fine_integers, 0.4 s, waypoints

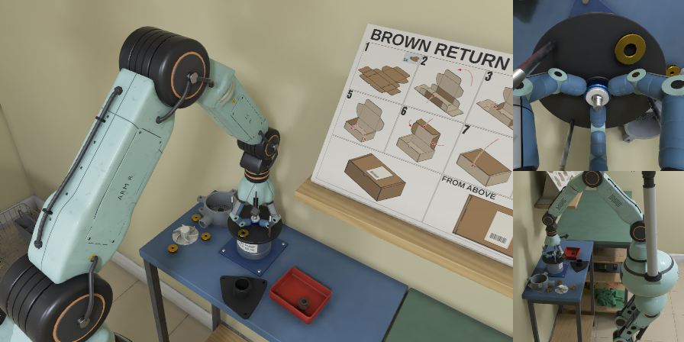R 478 -7 102, 0 0 -100, -7 100 0, 27, tips 0 -23 131, 18 9 131, -19 10 131. Base. Camera -158 -442 834, 66 46 -59, 59 -81 4
47814,-709,10206,1166,-31363,7,2661,0,-2258,13140,1801,937,13136,-1851,1001,13128,0,0,0

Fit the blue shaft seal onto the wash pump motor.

47652,-827,10006,1079,-31369,-13,4629,0,-3023,13272,2653,1549,13227,-2710,1556,13229,45,-26,-7
